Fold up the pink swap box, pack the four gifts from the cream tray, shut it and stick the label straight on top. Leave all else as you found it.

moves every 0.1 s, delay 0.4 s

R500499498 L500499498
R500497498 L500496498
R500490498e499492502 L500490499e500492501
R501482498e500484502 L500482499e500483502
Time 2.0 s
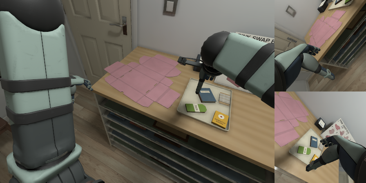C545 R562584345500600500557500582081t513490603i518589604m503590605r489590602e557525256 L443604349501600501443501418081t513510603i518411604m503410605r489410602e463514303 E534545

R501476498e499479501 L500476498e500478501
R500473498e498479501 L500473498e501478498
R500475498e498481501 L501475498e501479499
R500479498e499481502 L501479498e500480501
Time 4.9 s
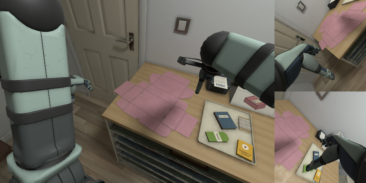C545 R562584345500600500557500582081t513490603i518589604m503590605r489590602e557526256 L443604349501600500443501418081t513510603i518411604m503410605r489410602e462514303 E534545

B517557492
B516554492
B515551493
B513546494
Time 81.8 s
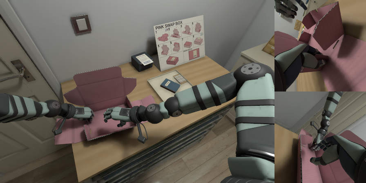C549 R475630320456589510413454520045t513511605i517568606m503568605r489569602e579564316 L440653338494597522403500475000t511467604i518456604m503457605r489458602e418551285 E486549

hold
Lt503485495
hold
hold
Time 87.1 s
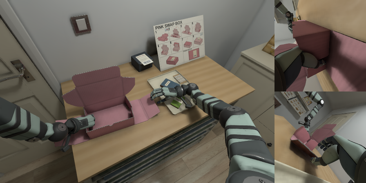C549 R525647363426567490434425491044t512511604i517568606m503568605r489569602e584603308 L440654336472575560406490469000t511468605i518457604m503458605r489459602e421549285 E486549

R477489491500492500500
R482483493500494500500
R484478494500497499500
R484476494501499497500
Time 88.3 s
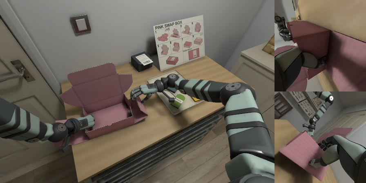C549 R500635354442580484423440478051t512504605i517568606m503568605r489569602e579582316 L439654336472574561406490469000t510468605i518456604m503458605r490459601e421549285 E486549

R490499496t500495500
R506501502499500503500t499494500
R525503509497500511500
R534505512496500516500
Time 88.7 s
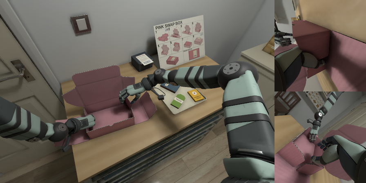C549 R489633349462592489412460475039t513516604i517568606m503568605r489569602e570565319 L440654336472575560406490469000t510468605i518457604m503458605r489459601e422549285 E486549

R531507511495500517500
R528502510495500518500
R528491510495500518500
R533485512495500517500
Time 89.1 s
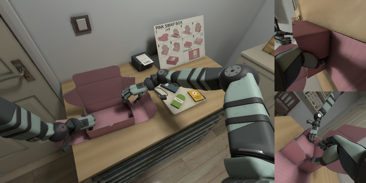C549 R494633352454588487415452476044t513511604i517568606m503568605r489569602e573567319 L440654336472575560406490469000t510468605i518457604m503458605r489459601e422549286 E486549

R540487514495500516500
R542497514496503514500e503539487
R539509513497508511500
R526511508498508507500
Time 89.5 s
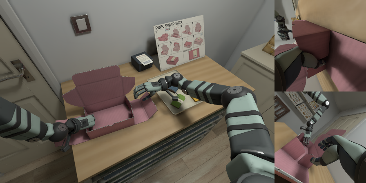C549 R507631356432571481432430480045t512511604i517568606m503568605r489569602e581585315 L440654336472575560406490469000t510468605i518457604m503458605r489459601e421549285 E486549

R510506503499504503500
hold
hold
hold
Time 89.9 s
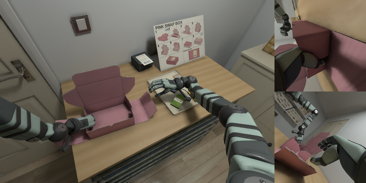C549 R524631362419556483445417489045t512511604i517568606m503568605r489569602e584602309 L440654336472575560406490469000t510468605i518457604m503458605r489459601e421549285 E486549

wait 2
R497499498
hold
R498499499
hold
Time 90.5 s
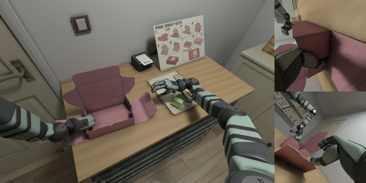C549 R525632363418555484446416490045t512511604i517568606m503568605r489569602e583604308 L440654336472575560406490468000t510468605i518457604m503458605r489459601e421549285 E486549

hold
R494507496501497494500t500504500i500497500m500497500r500497500
R491515493503495488500t500505500i500495500m500495500r500495500
R490517492504494486500t500505500i500495500m500495500r500495500
R490516493503495487500t500504500i500494500m500495500r500495500
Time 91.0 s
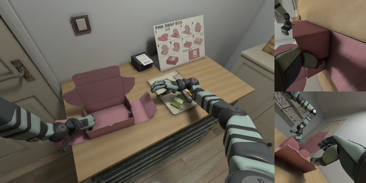C549 R525632363418555484446416490045t512511604i517568606m503568605r489569602e584604308 L440654336472575560406490468000t510468605i518457604m503458605r489459601e421549285 E486549

R490514494503497490500t500504500i500494500m500495500r500495500
R490512495502499493500i500494500m500495500r500495500
R490511495502500494500t500503500i500494500m500495500r500495500
R489511496502500494500t500504500i500494500m500495500r500495500
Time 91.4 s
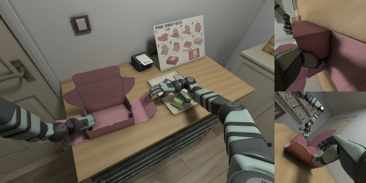C549 R522639360429568481434427482036t513515604i517563606m503563605r489564602e583600310 L440654336472575560406490469000t510468605i518457604m503458605r489459601e421549285 E486549

R489510496502500494500t500504500i500494500m500495500r500495500
R490510496501500495500t500504500i500493499m500495500r500495500
R494506497501500497500t500504500i500493499m500495500r500495500
Rt500504500i500494500m500495500r500495500
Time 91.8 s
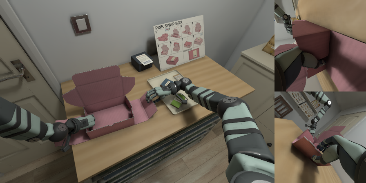C549 R519644359437576482427435479025t513519604i517556606m503557605r490558602e581596312 L440654336472575560406490468000t510468605i518457604m503458605r489459601e421549285 E486549

R499500499500500499500t500504500m500495500r500495500
Rt500504500i500495500m500495500r500495500
Rt500505500m500495500r500495500
R497497499500500499500t500505500m500495500r500495500
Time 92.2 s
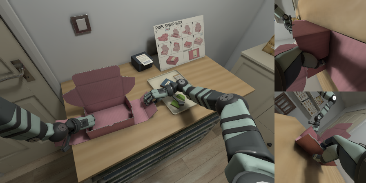C549 R516648358442580484423440478014t513523604i517548605m503551605r489552602e579593314 L440654336472575560406490468000t510468605i518457604m503458605r489459601e421549285 E486549

R493490498502500494500t500505500m500496500r500496500
R490482497503500489500t500504499i500497499m500499499r500496500
R488479496504500487500t501514495i500492497m500497498r500494500
R487480495504500487500t503524489i499487494m501495496r501496498
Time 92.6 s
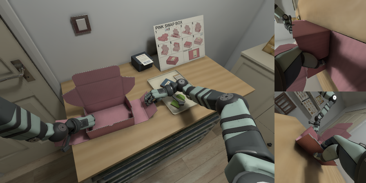C549 R516648358442580484423440478003t513528604i517543605m503545605r489546602e579593314 L440654336472575560406490469000t510468605i518457604m503458605r489459601e421549285 E486549

R486481495504500486500t503527487i499486493m501494497r501494497
R485482495503500486500t503527487i498486493m500493497r502493496
R483483494504500486500r501494497
R481485493504499486500
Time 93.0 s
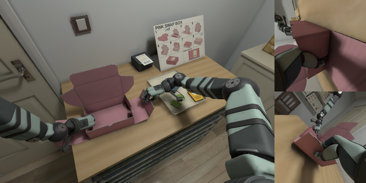C549 R513641357455589488415454476000t513530604i518540605m503543605r489543604e579578317 L440654336472575560406490469000t510468605i518457604m503458605r490459601e421549286 E486549

R478486493504499486500t504527487
R476488492503500486500m502495497
R475490491503500487500
R475493491503500489500
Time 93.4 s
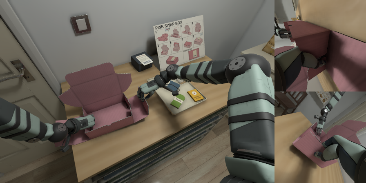C549 R508634355475597494407475474000t512530604i517540605m502542605r489543603e572558317 L440654336472574561406490469000t510469605i517457604m503458605r490459601e421549286 E486549

R476494492503500490500
R476495492503500489500
R476497491503500490500
R477499492502500491500
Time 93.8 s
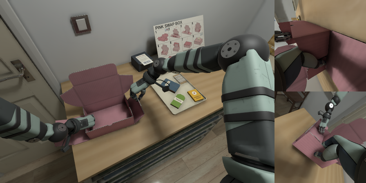C549 R500630352496600499404496473000t512530604i518540605m504542605r489543603e560544315 L440654336472575561406490469000t510469605i517457603m503458605r490459601e421549286 E486549

R484500494501500495500
hold
R498500500500500500500
R499500500m500494497r502493497
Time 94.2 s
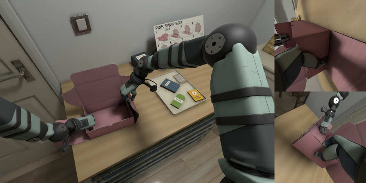C549 R492628349512599504405512473000t512530604i518540605m504542605r489543603e547537312 L440654336472575560406490469000t510469605i517457603m503458605r490459601e421549286 E486549

hold
R500500501499500501500t503521491i499489495m500496497r501495498
R509501506497500507500t501507498i500496499m500498499r500498499
R519502512496500514500t500499500i501500500m501500500r499500500
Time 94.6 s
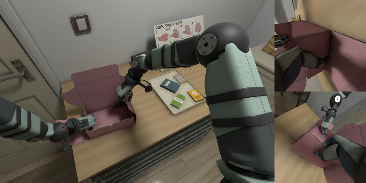C549 R489628348515599505405516473000t512530604i518540605m504542605r489543603e542536311 L440654336472575560406490468000t510469605i517457603m503458605r490459601e421549286 E486549

R526504515495500517500i502500500m500501500r500501500
R527506514495500517500t500500499i501503500r500502500
R525507512496500516500t499501499i500505501m500502500r500502500
R523506510496500515500t499499499i500505500m500504500r500504500
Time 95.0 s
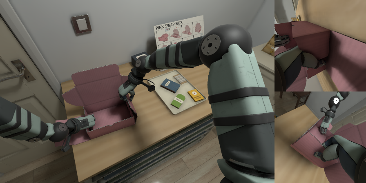C549 R492628350508600502404509472000t513529604i517541605m504542604r489543603e546538312 L441654336472575560406490468000t510469605i517457604m503458605r490459601e422549286 E486549

R518498507495500515500t499495500i500510500m500509501r500508500
R513488504495500516500t500491500i500518498m500512500r500509499
R509483503495500517500t500490500i500517499m500513500r500511499
R507484503494500518500t500490500i500516500m500513500r500513500
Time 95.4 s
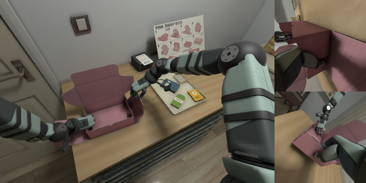C549 R502631355484599495406483472003t513527604i518541605m504543604r489545603e562549316 L440654336472575560406490468000t510469605i517457603m503458605r490459601e421549286 E486549

R510491505494500518500t500490500i500512501m499512500r500513500
R513498507495500518500i500508501m499509501r500511500
R515502508495500518500i500505500
R516504508494500518500t500499500
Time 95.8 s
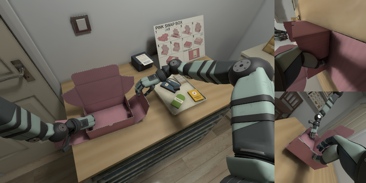C549 R507625357460591488413458474026t512518604i518558604m504557605r489556602e575560317 L440654336472575560406490468000t510469605i517457603m503458605r490459601e421549286 E486549

R519510509494501517500m500501500
R523518509495503516500e492552490
R522521507496508514500e500538487
R518518506498513511500e507526486
